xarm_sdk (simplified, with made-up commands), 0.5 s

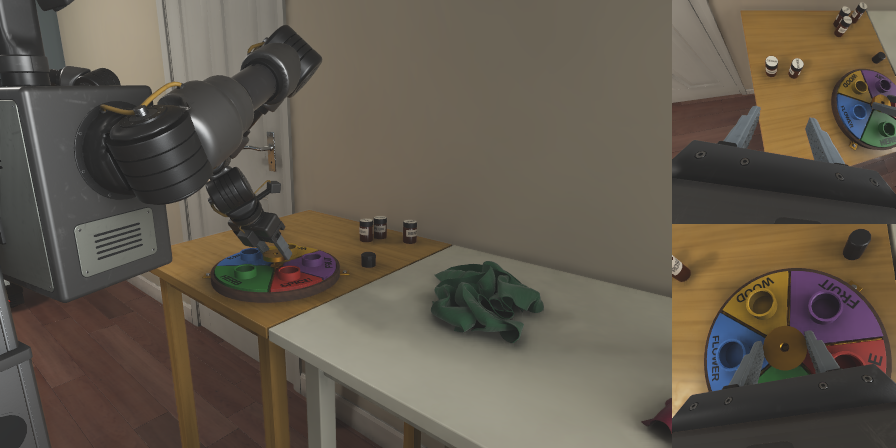R 468 -100 878, 60 0 -80, 0 -100 0, 57. L 529 253 1026, 53 -37 -76, -58 -82 0, 65. Camera -319 -765 1237, 81 51 -28, 53 -85 -2
right.set_servo_cartesian([467.6, -99.7, 878.4, 180.0, -36.9, -0.2])
right.set_gripper_position(437)
left.set_servo_cartesian([529.5, 253.1, 1026.3, 179.7, -40.2, -35.0])
left.set_gripper_position(501)

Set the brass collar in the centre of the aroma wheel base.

right.set_servo_cartesian([468.0, -99.5, 864.9, 179.9, -37.0, -0.1])
right.set_gripper_position(409)
left.set_servo_cartesian([529.4, 253.0, 1026.4, 179.7, -40.2, -35.0])
